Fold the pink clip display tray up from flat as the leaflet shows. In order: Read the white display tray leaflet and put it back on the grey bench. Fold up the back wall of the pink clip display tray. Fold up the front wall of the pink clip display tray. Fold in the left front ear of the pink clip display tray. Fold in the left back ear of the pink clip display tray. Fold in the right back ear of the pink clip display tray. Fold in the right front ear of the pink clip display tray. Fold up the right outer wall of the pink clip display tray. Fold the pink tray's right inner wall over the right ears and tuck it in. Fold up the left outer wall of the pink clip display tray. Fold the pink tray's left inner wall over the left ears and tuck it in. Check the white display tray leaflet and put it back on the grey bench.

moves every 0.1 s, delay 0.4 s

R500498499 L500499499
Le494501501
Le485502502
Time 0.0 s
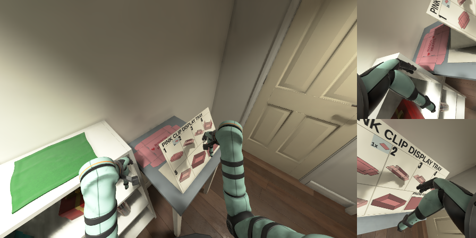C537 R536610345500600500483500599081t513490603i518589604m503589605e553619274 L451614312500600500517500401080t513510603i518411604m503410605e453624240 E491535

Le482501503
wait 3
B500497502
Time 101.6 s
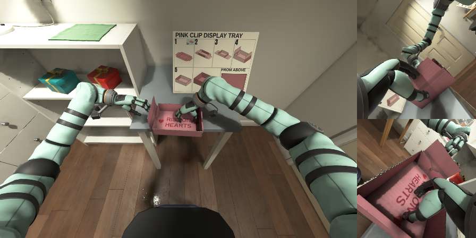C552 R511608336507600500400507506050t513507604i517570605m503570605e588571293 L466591334559581499419559501042t513488605i518433605m504433605e401588271 E500539

L511511499501500515500
L507511500501500516500i500499501
L504511500501500515500t500497499i500502500m500502500
Rm500506501 L502509500500500516500t500494499i500503500m500501500
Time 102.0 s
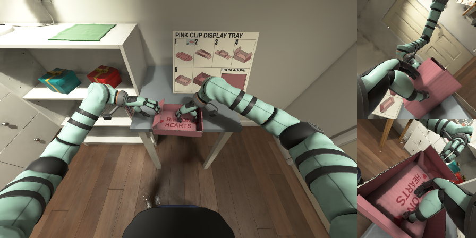C552 R511608336507600500400507506050t513507604i517570605m504570605e588571293 L475595334553585499415553501042t513488605i518434605m504433605e404589274 E500539

L502508501500500517500t501487498i500509499m500504500
L501507502501500518500t500495499i500503499m500501500
L500505502501500518500t500496500i500504500m500503500
L500504501500500517500t500498500i500503500m500503500
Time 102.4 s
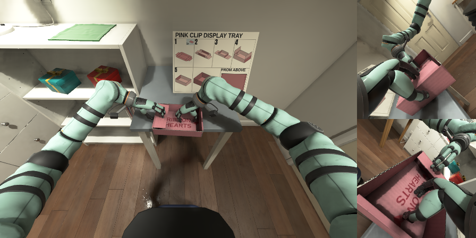C552 R511608336507600500400507506050t513507604i517570605m504570605e588571293 L476600334531595499405531502040t513487605i518434605m504434605e404584278 E500539

Ri501495500 L500505500500500517500
L500504500501500518500t500497500i500504500m500503500
L500503500501500517500t500497500m500503500
Rm499506501 L500501500500500510500i500503500
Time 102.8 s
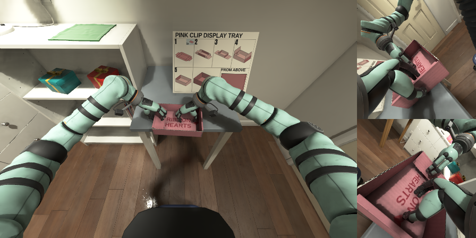C552 R510608336507600500400507506050t513507604i517570605m504571605e588571293 L476604334505600500400505502029t513479604i518439605m504437605e406577284 E500539

Lt500497500i500503500m500503500
Li500504500
Ri500496500 Lt500498499i500504499
Lt500498499i500504499m500503499
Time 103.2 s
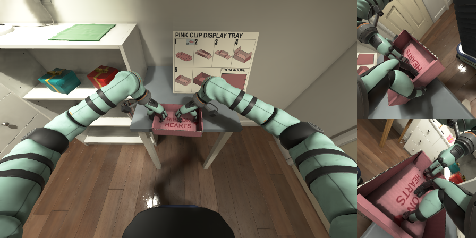C552 R510608336507600500400507506050t513507604i518570605m504571605e587570293 L475606335480598500402480502022t513476604i518442605m504440605e409571289 E500539

Ri500497500
Rm499505502
Lm500502500
Ri500498500m499504502
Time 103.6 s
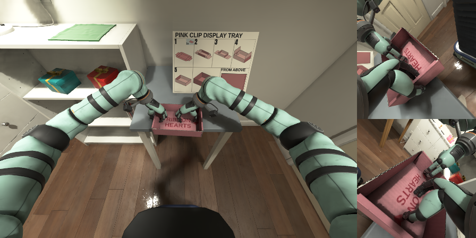C552 R510608336507600500400507506050t513507604i518569605m504571605e587571293 L475605335479598500402479502018t513473603i518443605m504442605e409570289 E500539

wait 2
Ri500501500
Ri500502500
hold
Ri500502500 Lt500499500
Ri500502500m499503501
Ri499502500
Ri499503500
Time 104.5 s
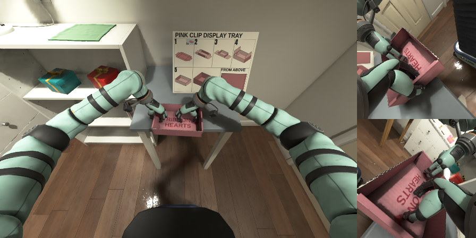C552 R510608336507600500400507506050t513507604i517569605m503572605e587571293 L475605335479598500402479502017t513472603i518444605m504442605e409571289 E500539

Rm500503502
Rm500502502
Ri500503500
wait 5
Ri501500500m500502501
hold
hold
hold
Ri500499500
hold
Rm499501502
hold
hold
Lm500503499
hold
hold
hold
hold
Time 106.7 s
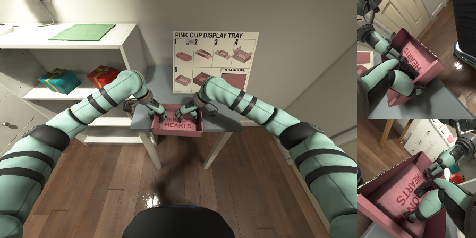C552 R510608336507600500400507506051t513507604i518571605m503571605e588571293 L475605335479598500402479502017t514472603i518443606m504442606e409570289 E500539

hold
Li500502500m500501500
Lt500499500i500500501m500500501
Lt500501500i500499500m500499500
Rm500501501 Lt500502500i500498500m500498500
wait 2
L499500499500500497500
L496500499500500491500i500500499
L495500500500499491500
Li500501499m500501499
L499500500500500499500
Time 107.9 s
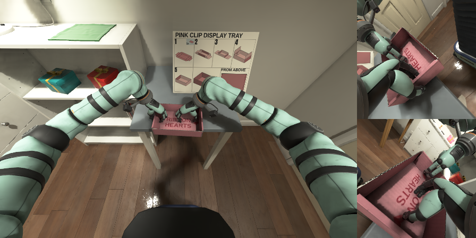C552 R510608336507600500400507506051t513507604i518571605m503571605e587571293 L475606334481598500402481502021t513474603i518441605m504440605e409571288 E500539

Li500503500
Lt499500502i500498501m500501500
Lm500500501
Ri500499501
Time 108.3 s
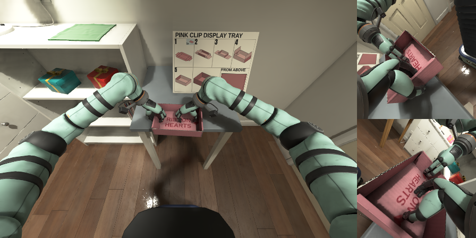C552 R510608336507600500400507506051t513507604i518571605m503571605e588571293 L474606335489599500401489501022t513474603i518439605m504438605e406574286 E500539

Lt500496500
Lt500495500m500501500
Lt500495500
Lt500495500
Ri500499500 Lt500495500
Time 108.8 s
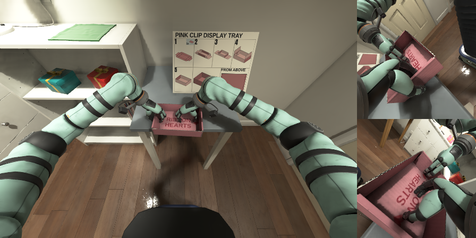C552 R510608336507600500400507506051t513507604i518571605m503571605e588571293 L474606335490599500401490501024t513474605i518437606m504437606e406574286 E500539

Lt500495500
Lt500498499i500502499m500502499
Lt502485493i499512497m500507498
Lt504471483i499522493m500513496
